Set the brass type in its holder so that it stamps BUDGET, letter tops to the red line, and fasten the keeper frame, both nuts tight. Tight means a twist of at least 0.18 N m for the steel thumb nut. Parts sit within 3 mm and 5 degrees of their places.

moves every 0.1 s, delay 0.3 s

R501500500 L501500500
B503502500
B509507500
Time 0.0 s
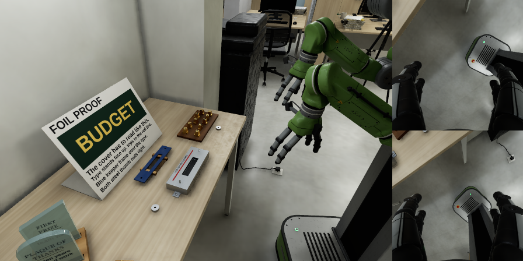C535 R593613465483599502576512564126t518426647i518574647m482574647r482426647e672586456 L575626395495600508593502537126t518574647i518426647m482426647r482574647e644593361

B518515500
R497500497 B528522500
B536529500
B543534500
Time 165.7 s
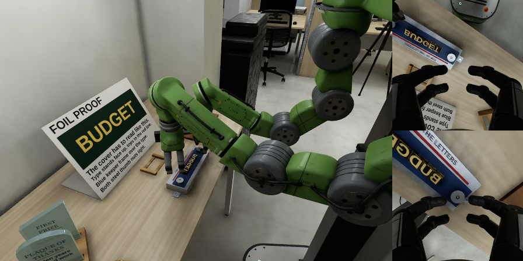C535 R504656437499600500461499592034t519475631i518525631m482523631r482477630e574621419 L480633388503600502512502401032t518524631i518476631m482476631r482524630e539597347

R507459510
R506464509
R504476505
R502488502
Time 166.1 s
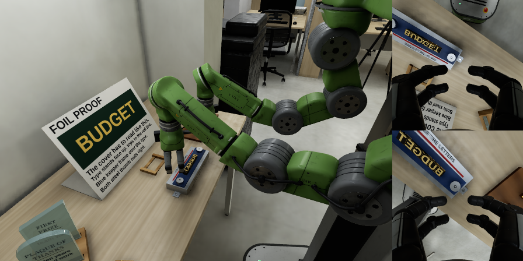C535 R506642440500600500461500592032t519476630i518524631m482523631r482477630e575609419 L480633388503600502512502401032t518524631i518476631m482476631r482524630e539596347

hold
hold
hold
hold
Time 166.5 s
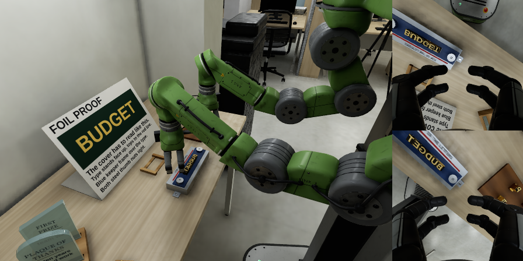C535 R507633442500600500461500592032t519476630i518524631m482523631r482477630e575599420 L480633388503600502512501401032t518524631i518476631m482476631r482524630e539596347

hold
hold
hold
hold
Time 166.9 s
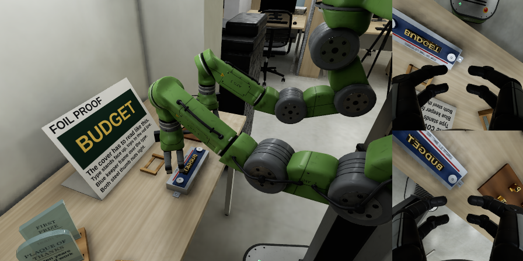C535 R507633442500600500461500592032t519476630i518524631m482523631r482477630e575598420 L480633388503600502512502401032t518524631i518476631m482476631r482524630e539596347

hold
hold
hold
hold
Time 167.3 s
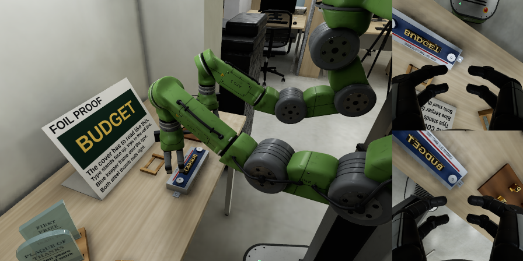C535 R507633442500600500461500592032t519476630i518524631m482523631r482477630e575599420 L480633388503600502512502401032t518524631i518476631m482476631r482524630e539596347

done
